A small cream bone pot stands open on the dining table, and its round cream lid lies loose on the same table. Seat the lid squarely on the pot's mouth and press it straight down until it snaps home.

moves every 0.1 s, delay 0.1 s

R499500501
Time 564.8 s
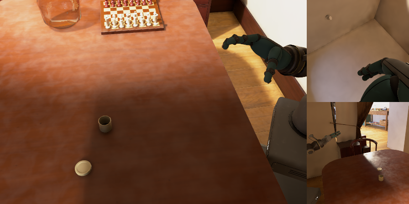C547 R545589358434488426432466566080t513490603i518589604m503590605e660596413

Rm500499500
Ri498500500m500484499
Ri496500500m500463488
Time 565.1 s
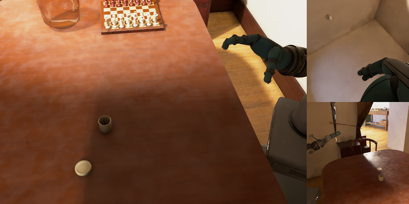C547 R545589358434488426432466565080t513490603i518589604m503589605e660596413

Ri496500500m501452468
Ri497500500m502462462
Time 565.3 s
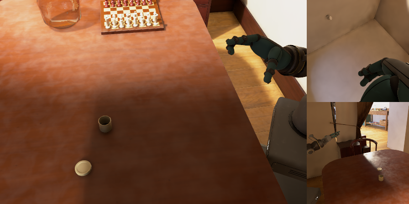C547 R545589358434488426432466565074t513490603i515589604m503565601e660596413

hold
Rm501495487
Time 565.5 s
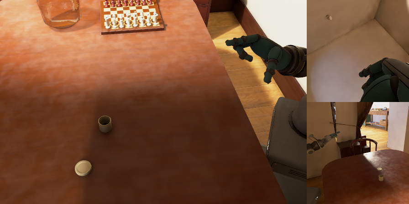C547 R545589358434488426432466565061t513490603i514589604m505539573e660596413

Rm500498494
Rm500500496
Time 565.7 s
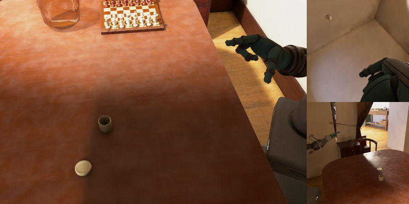C547 R545589358434488426432466565060t513490603i513589604m505537566e660596413

R494505502500500498500t500506501i499495501
R485514503501501496500t500511501i499489501
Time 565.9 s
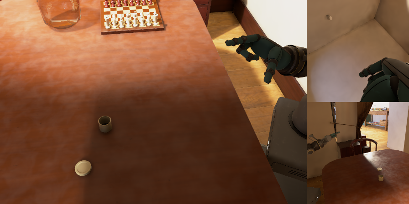C547 R545589358434488426432466565060t513489603i513589604m505536564e660596413

R472527505502501493500t500508501i500492501m500500499
R460538507503502490500t500506500i500494500
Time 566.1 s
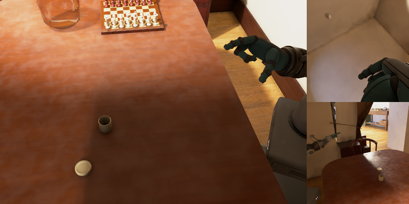C547 R543591358434490426432467565049t513497604i513581605m505537563e660596413

R452547510504502488500t500504501i500496501
R447551511504503487500t500513501i500487501m500500498
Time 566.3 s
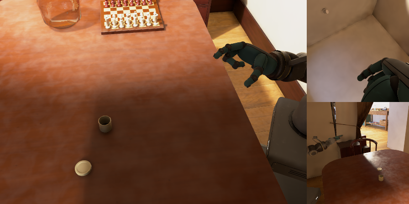C547 R537596359433494426431470566045t513499604i513579605m505536563e656594412

R445554512504503486500t500503500i500496500m500500499
R444554512504503486500t500509500i500491500m500500498
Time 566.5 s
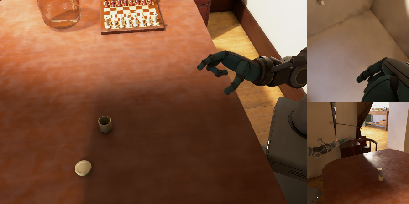C547 R529604361432500427430473566037t513505605i513572606m505536562e649592410

R444554512504503486500t500495499i500507499m500500501
R443554513504503486500
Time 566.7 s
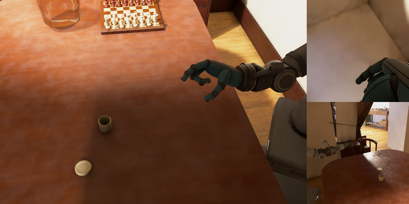C547 R521612362431506428429477566033t513507605i513570606m505536561e642591407

R443555513505503486500
R443555513505503486500
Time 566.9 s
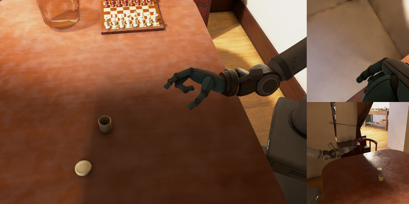C547 R513620364430513429428480567040t513503605i513576605m505536562e633591405

R444555512505503486500
R444554513504503486500
